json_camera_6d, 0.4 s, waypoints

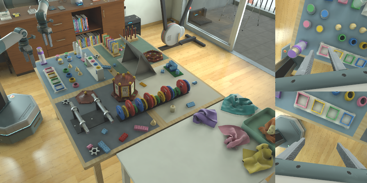R -845 -226 1853, 0 77 64, 70 46 -54, 112. L -793 -419 2083, 0 77 64, 86 32 -39, 48. Base. Camera 2024, 0 -77 -64
{"right": {"position": [-0.845, -0.226, 1.853], "rotation": [0.710, -0.451, 0.541, 0.705, 0.455, -0.544], "gripper": 0.112}, "left": {"position": [-0.793, -0.419, 2.083], "rotation": [0.506, -0.552, 0.663, 0.863, 0.319, -0.392], "gripper": 0.048}, "base": [0.000, 0.000, 0.000]}

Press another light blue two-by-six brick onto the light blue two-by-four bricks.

{"right": {"position": [-0.845, -0.226, 1.853], "rotation": [0.709, -0.451, 0.541, 0.705, 0.455, -0.544], "gripper": 0.112}, "left": {"position": [-0.793, -0.419, 2.083], "rotation": [0.506, -0.552, 0.663, 0.863, 0.320, -0.392], "gripper": 0.048}, "base": [0.047, -0.118, 0.210]}
